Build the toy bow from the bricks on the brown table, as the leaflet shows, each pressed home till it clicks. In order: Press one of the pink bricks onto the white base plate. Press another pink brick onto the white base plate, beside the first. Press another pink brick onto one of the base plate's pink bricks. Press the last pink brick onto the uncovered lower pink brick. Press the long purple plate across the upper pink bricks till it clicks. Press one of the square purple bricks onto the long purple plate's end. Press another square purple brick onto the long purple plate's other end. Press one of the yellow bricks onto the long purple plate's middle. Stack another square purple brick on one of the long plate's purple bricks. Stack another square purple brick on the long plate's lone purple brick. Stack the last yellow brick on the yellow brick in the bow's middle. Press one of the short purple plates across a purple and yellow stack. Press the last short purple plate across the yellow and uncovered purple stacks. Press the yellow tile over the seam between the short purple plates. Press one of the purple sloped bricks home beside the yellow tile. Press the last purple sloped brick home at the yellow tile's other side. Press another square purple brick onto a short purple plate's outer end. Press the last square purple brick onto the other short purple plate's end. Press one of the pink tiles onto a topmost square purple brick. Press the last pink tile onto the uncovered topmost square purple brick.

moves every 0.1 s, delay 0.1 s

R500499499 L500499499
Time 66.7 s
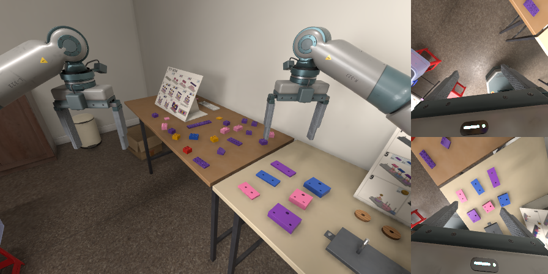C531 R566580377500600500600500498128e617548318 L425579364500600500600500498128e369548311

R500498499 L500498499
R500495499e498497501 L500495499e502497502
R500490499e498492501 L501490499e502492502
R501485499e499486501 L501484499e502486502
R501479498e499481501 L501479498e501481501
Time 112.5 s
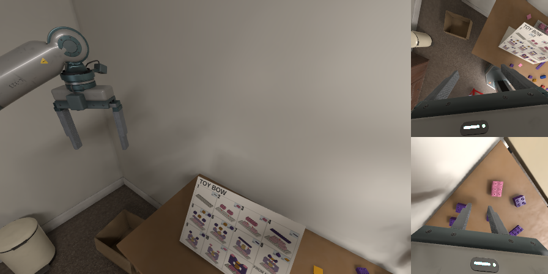C531 R673694312500600500502500400048e665576243 L425579364500600500600500498128e369548311

R531506475500494499500
R520504484500496500500
hold
R503500496
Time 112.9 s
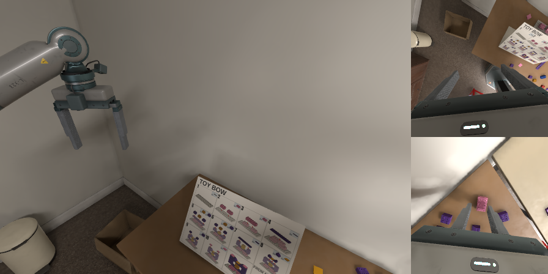C531 R685697303500600500510500400048e665575240 L424579364500600500600500498128e369548311

hold
R499498498500500499500
R499498499
hold
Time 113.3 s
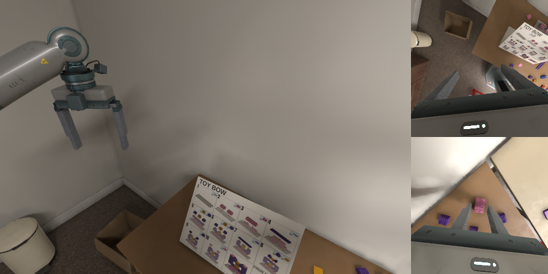C531 R686697302500600500510500401048e665575240 L424579364500600500600500498128e369549311

hold
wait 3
R498499500
hold
hold
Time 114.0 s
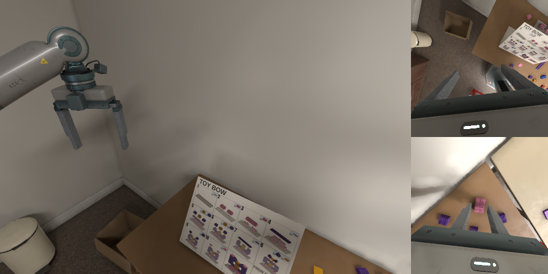C531 R686697302500600500510500401048e665575239 L424579364500600500600500498128e369548311

hold
R500507499
R500515499
R500519499
R500516499
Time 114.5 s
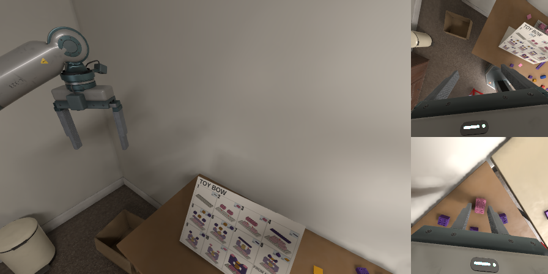C531 R686699303500600500510500401048e665576241 L424579364500600500600500498128e369548311

R500509499
hold
hold
hold
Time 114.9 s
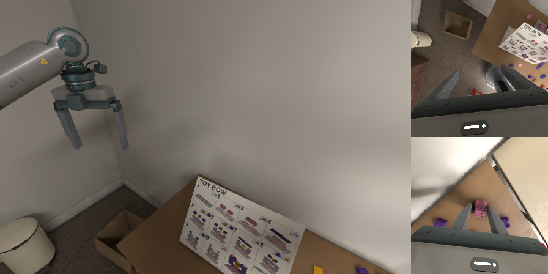C531 R686704302500600500510500401048e664579242 L424579364500600500600500498128e369548311

hold
hold
R499499499500500500460
R499499499500500500460
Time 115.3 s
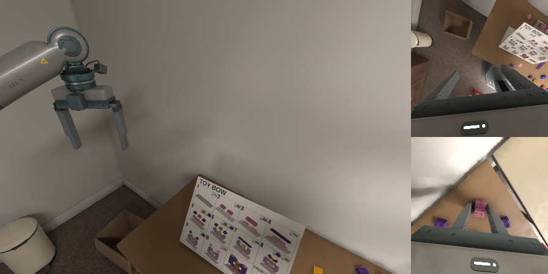C531 R686704302500600500510500401047e664579242 L424579364500600500600500498128e369548311

R499498499500500500467
hold
R499491499
R499479500
R494469504500501500500
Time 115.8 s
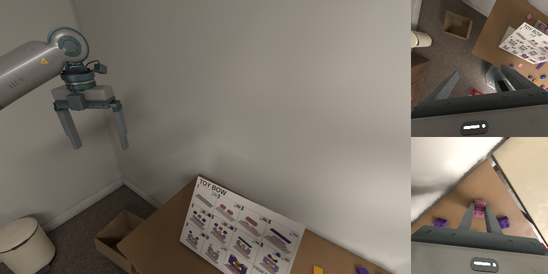C531 R686703302500600500510500401030e664579242 L424579364500600500600500498128e369548311

R484467512500503500500
R471470521500505500500
R458475531500507500500
R448480539500509500500
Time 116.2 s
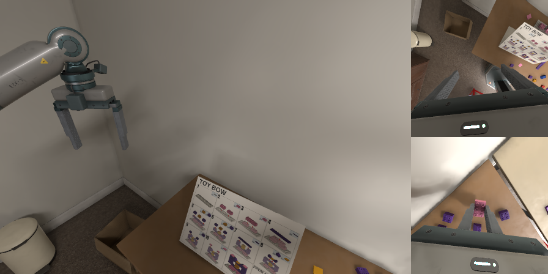C531 R682694306500600500508500400030e665574240 L424579364500600500600500498128e369549311

R440483545500510500500e495509528
R435486549500511500500
R432488552500512500500
R430490553500513500500
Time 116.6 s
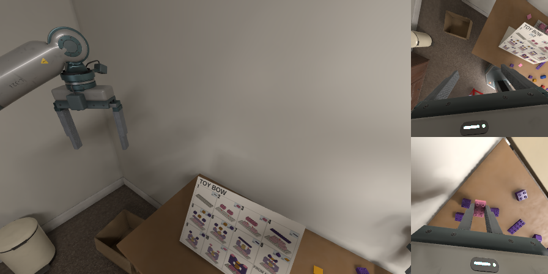C531 R664688320500600500497500400030e664576247 L424579364500600500600500498128e369548311

R428492553500513500500
R427493554500513500500
R427494554500512500500
R428495555501512500500
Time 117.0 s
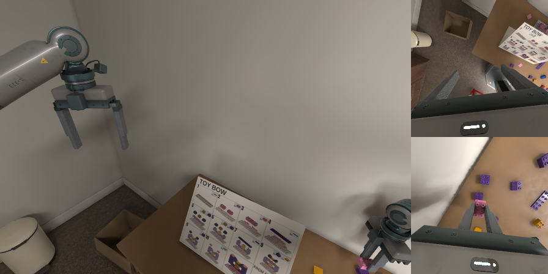C531 R641686338500600499482500402030e659583262 L425579364500600500600500498128e369548311

R428496555501512500500
R427497554501513500500e459518563
R427499554501513500500
R428499554501513499500
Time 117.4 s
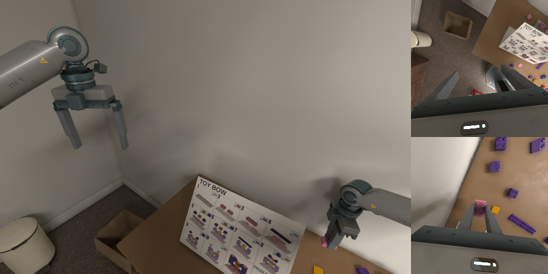C531 R617685356500600499468499405030e649590281 L425579364500600500600500498128e369548311

R429500553501512499500
R430501552501512500500
R433502549501512500500
R439504545501511500500
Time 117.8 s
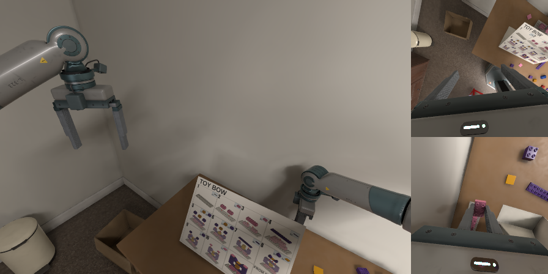C531 R594685374500600499455500411030e632595301 L425579363500600500600500498128e369548310

R446505540501509500500
R457506532501507500500
R468506524501506500500
R480507515
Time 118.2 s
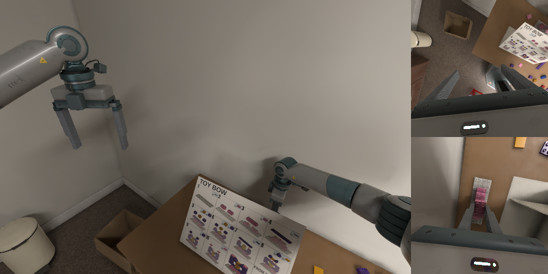C531 R576687388500600499445499417030e613598314 L425579363500600500600500498128e369548310

R490507507
R497505502
hold
R500501499
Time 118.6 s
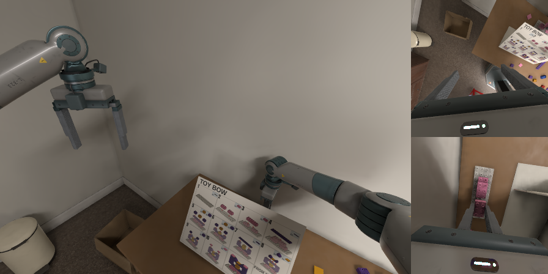C531 R571689392500600500442500419030e606600318 L425579363500600500600500498128e369548310

hold
hold
hold
hold
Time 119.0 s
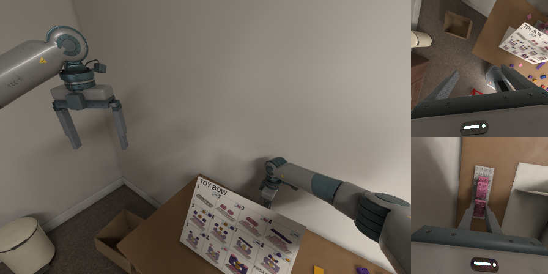C531 R570690393500600500442500419030e606600318 L425579363500600500600500498128e369548310

hold
R501499498
R502499498
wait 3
R501506498
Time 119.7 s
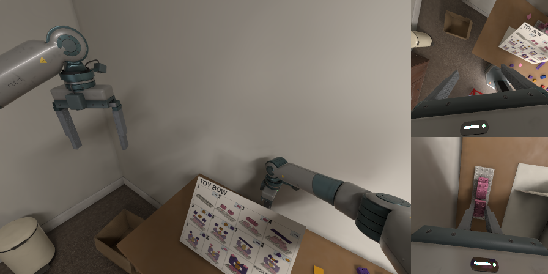C531 R571690392500600500442500419030e606600317 L425579363500600500600500498128e369548310

R501513498
R501516497
R501512498
R502506498
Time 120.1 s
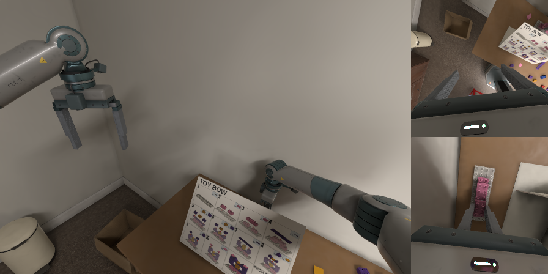C531 R571694392500600500442500419030e605602317 L425579363500600500600500498128e369548310

hold
hold
R500499499500501500500
hold
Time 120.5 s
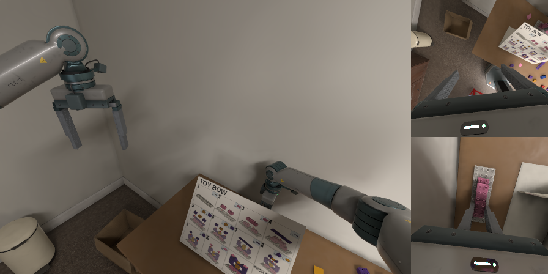C531 R571695392500600500442500419030e605602317 L425579363500600500600500498128e369548310

R500499499
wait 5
R500500499500499500500
hold
R500501498
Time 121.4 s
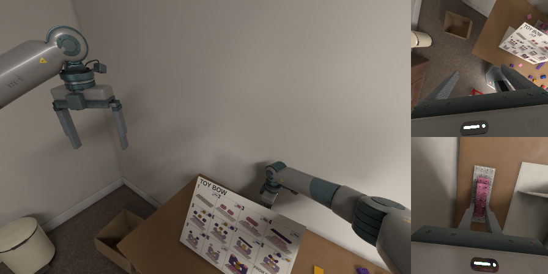C531 R571695392500600500442500419030e605602317 L425579363500600500600500498128e369548310

R500503498
R501509498
R501514499
R501513499
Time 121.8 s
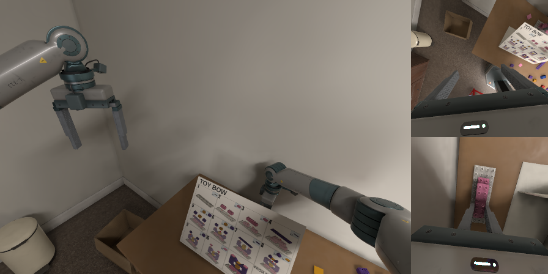C531 R571697392500600500442500418030e604603317 L425579363500600500600500498128e369548310

hold
R501506499
R501502498
R501501498
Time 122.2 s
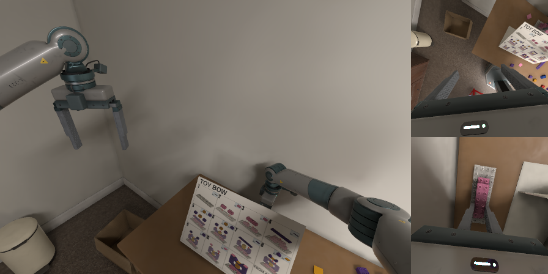C531 R572697393500600500442500418030e603604319 L425579364500600500600500498128e370548311

hold
hold
hold
hold
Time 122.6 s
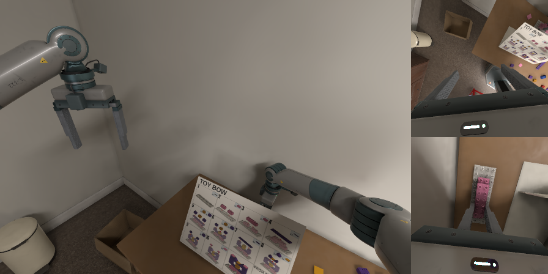C531 R571697392500600500442500418030e604603317 L425579363500600500600500498128e369548310

hold
R500501498500500500518
hold
R500500499
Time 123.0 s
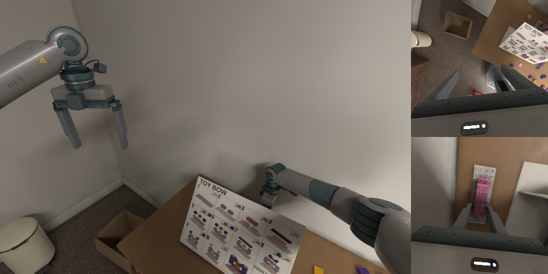C531 R571698392500600500442500418049e604603317 L425579363500600500600500498128e369548310

hold
R500492499
R500481499
R508474494500503500500
R522474485501508501500
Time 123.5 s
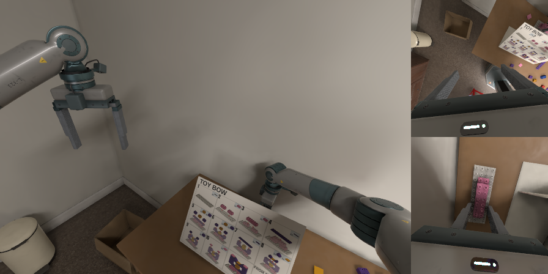C531 R571696392500600500442500419048e604603317 L425579363500600500600500498128e369548310

R538481473501516501500
R551490462502522502500
R558499452502528502500
R561506443502533503500
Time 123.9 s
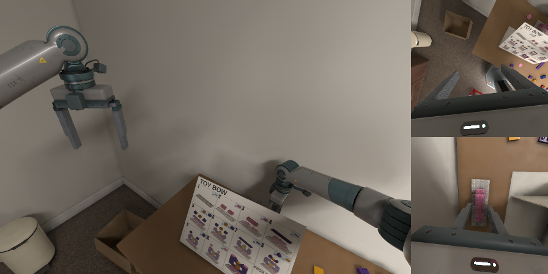C531 R581689385500600501431501428048e619599310 L425579363500600500600500498128e369548310

R559511435503537503500
R554512428503539502500
R543511423504541502500
R530509418504543501500
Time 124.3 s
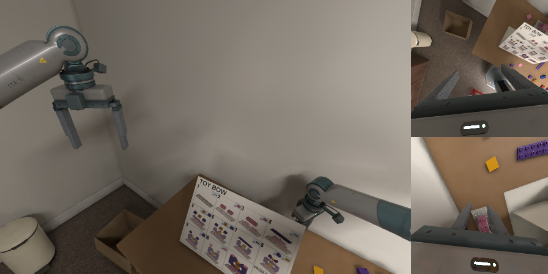C531 R600692365498600506408501460048e640599289 L425579363500600500600500498128e369548310

R514506417505544501500
R497503417505544500500e528490448
R481501420504542500500
R467499425503541500500
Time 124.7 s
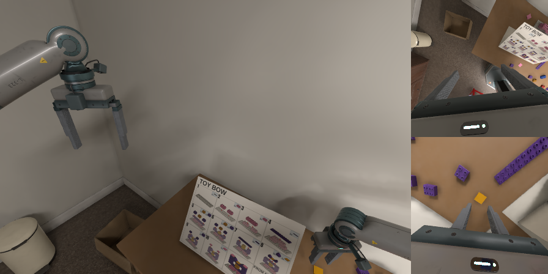C531 R607695339502599512400501509048e653596268 L425579364500600500600500498128e369548311

R457499434503538500500
R451500444503535499500
R453502456502529499500
R459504469501522499500
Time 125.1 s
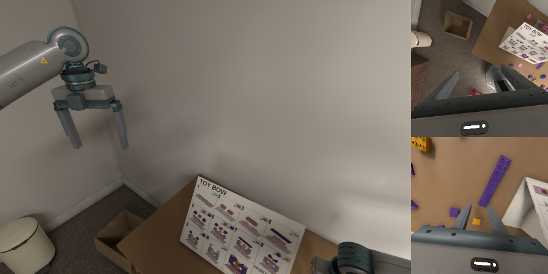C531 R595695316508599514414500551048e655600261 L425579364500600500600500498128e369548311

R472505480501515499500
R484503489
hold
hold
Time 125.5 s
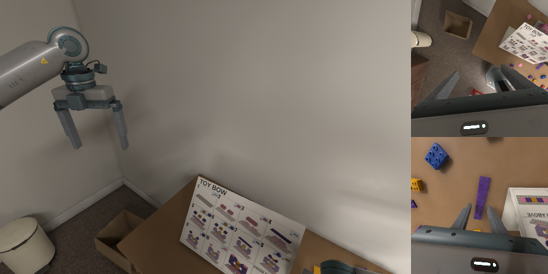C531 R584696308512598513426500567048e650609263 L425579364500600500600500498128e369548311

R499500499
hold
R499501499
R498510499
R497520498
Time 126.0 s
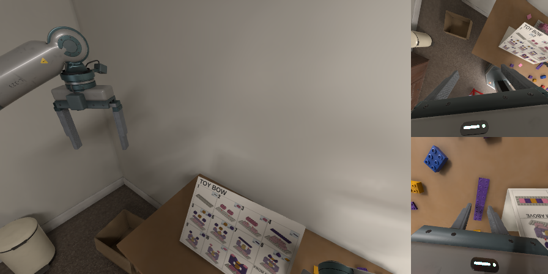C531 R584697308512598513427500568048e650610263 L425579364500600500600500498128e369548311

R497524498
R499521499500500500500e494508503
R499513499
hold
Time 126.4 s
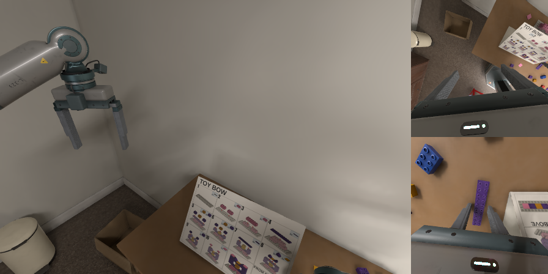C531 R583704308512598513427500568048e648613263 L425579364500600500600500498128e369548311

hold
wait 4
R500500500
hold
hold
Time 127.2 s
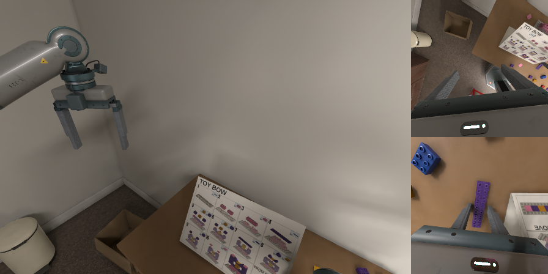C531 R583705308512598513427500568048e648613264 L425579364500600500600500498128e369548311

R500499500
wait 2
R500499499500500500460
R500499499500500500460
R500499499500500500460
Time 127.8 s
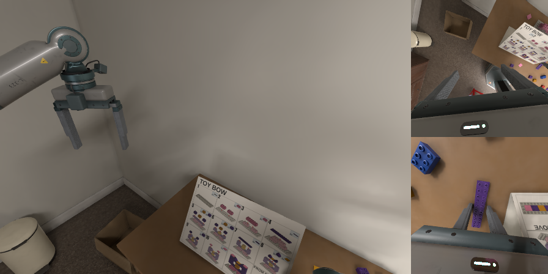C531 R583705308512598513427500568031e647613264 L425579364500600500600500498128e369548311

R500499499500500500490
R500492499500500500490
R500480499500500500490
R506471504500495500500
R515468513501487499500
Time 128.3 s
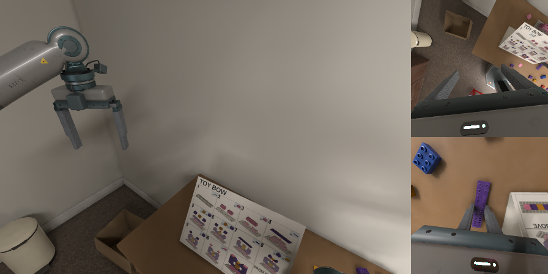C531 R583703308512598513427500568031e648612264 L425579364500600500600500498128e369548311

R526471525501477499500
R534475535502468499500
R540480545502461499500
R541484554503456500500
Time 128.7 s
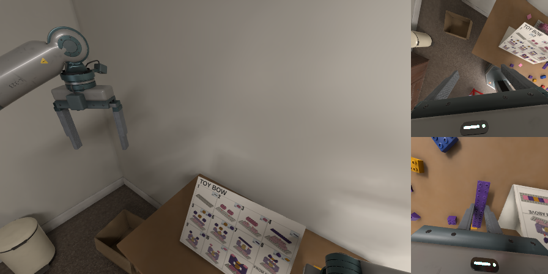C531 R590694315510598516414500550031e653603263 L425579364500600500600500498128e369548311

R537487561503454500500
R530490566503454500500e502480513
R521492569503455500500e495489523
R511494573502455500500e486497537
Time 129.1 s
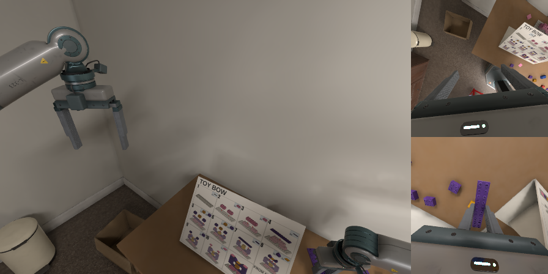C531 R602690334500598521400500502031e657593262 L425579364500600500600500498128e369548311

R498494575501457500500
R483495575501459500500
R468496572500463499500
R456497567499467498500
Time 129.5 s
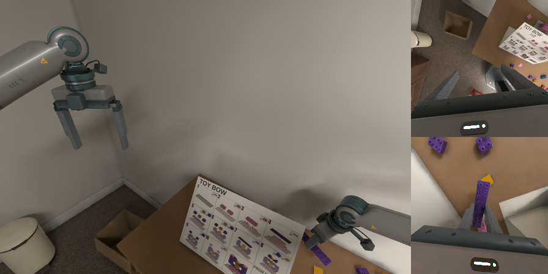C531 R603688358489598519411499454031e651593276 L425579364500600500600500498128e369548311

R448499561499472498500
R445501553499477497500
R448503543499481497500
R457505532500486498500
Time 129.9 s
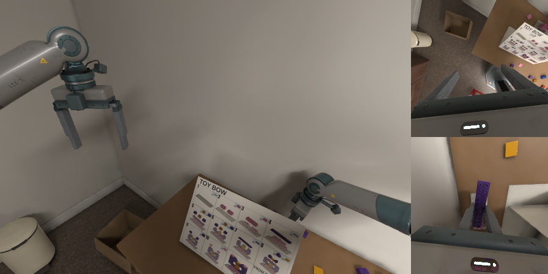C531 R588688379485598513432499427031e634598297 L425579363500600500600500498128e369548310

R469507521500491499500
R483509511
R493508504
hold
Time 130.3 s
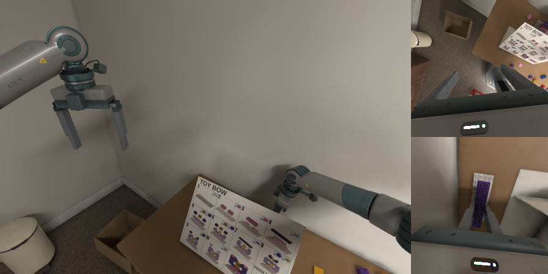C531 R577691388485598510442499419031e622600307 L425579363500600500600500498128e369548310

R500502499
hold
hold
hold
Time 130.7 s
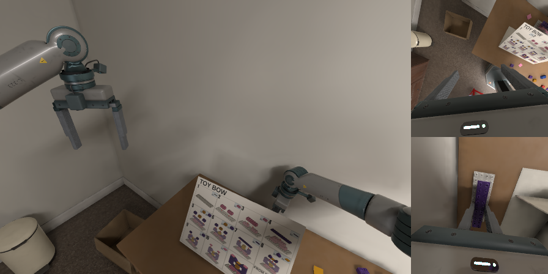C531 R576692389485598510442500419031e621601308 L425579363500600500600500498128e369548310

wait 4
R499499499
R499500498
R499502498
R500509498500499499500
R500515499
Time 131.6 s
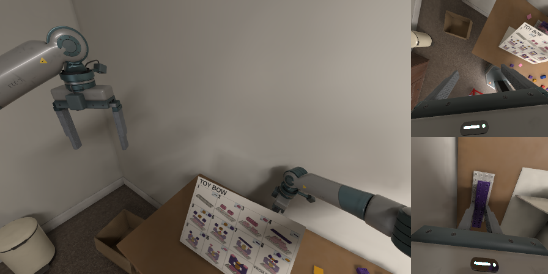C531 R576693389485598510442500419031e621601307 L425579363500600500600500498128e369548310

R500515499
R500514499500500500500
R500509499
R500505498
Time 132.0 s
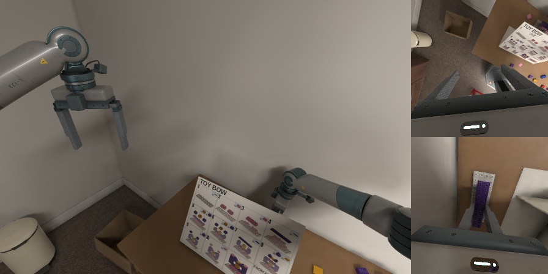C531 R576694390486598511442501418031e620602310 L425579364500600500600500498128e369549312

R500504498
hold
hold
hold
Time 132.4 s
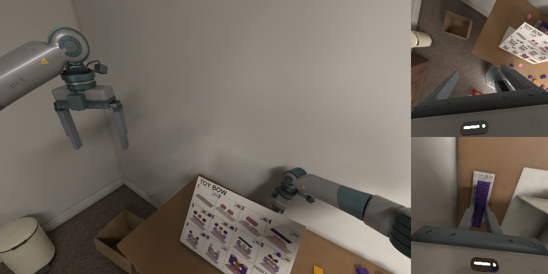C531 R576693389485598511442500418031e620602308 L425579364500600500600500498128e369548311

hold
hold
R500504498499500500514
R500504498499500500511
